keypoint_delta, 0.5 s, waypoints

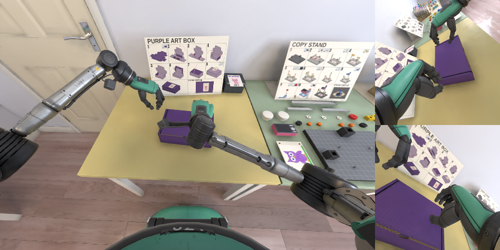R 39 397 347, 5 92 38, 12 -39 92, 39, tips 15 19 124, 21 73 125, 4 74 125, -13 74 122, -27 75 109. L -143 389 400, 5 100 -7, -98 4 -18, 9, tips 16 -36 123, 21 -59 125, 4 -60 125, -13 -59 121, -28 -62 109. Base. Head 0 45. Camera 1284, 0 79 61, 100 0 0

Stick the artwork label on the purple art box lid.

R631503585507481562502462541t500502500i500499500m500499500r500499500l500499500 L501501501505499499496500497t500501501i500501501m500502501r500500500l500500500 B500500500
